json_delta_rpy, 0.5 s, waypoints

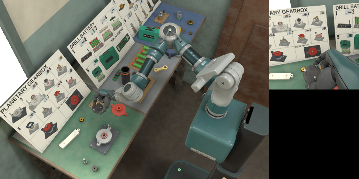R 561 79 132, 30 55 -78, 88 -47 1, 31, tips 15 15 124, 14 78 125, 6 45 62, -10 42 56, -22 41 51. Base. Camera 48 621 1265, 29 -51 -81, -88 -47 -2

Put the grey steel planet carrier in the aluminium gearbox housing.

{"arm": {"position": {"x": -58.0, "y": 63.3, "z": 4.5}, "rotation": {"roll": 0.0, "pitch": -0.2, "yaw": 34.9}, "grip": 0.17, "thumb": {"thumb_x": 1.5, "thumb_y": 13.8, "thumb_z": -1.9}, "index": {"index_x": 1.8, "index_y": -14.9, "index_z": -2.2}, "middle": {"middle_x": 0.0, "middle_y": -0.8, "middle_z": 0.6}, "ring": {"ring_x": -0.5, "ring_y": -0.5, "ring_z": 0.4}, "little": {"little_x": 0.6, "little_y": -0.9, "little_z": 0.8}}, "base": {"forward": 0.2, "left": 0.0, "turn_left": 0.0}}
